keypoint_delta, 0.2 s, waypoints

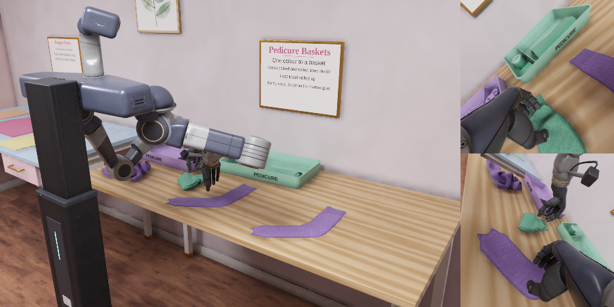R -107 664 1553, -1 100 1, -13 -1 99, 35, tips 15 22 124, 21 72 125, 4 71 125, -12 71 121, -28 74 109. L -175 666 1777, -8 99 -13, -71 -15 -69, 42, tips 15 -18 124, 21 -75 125, 4 -75 125, -13 -76 122, -28 -78 109. Base. Camera 751, -1 32 95, 100 2 0

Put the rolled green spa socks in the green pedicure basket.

R500500500501500496500500505t500500500i501501500m500501500r500500500l500500500 L492492493513507515510498507t500500500i500500500m500500500r500500500l500500500 B500500500
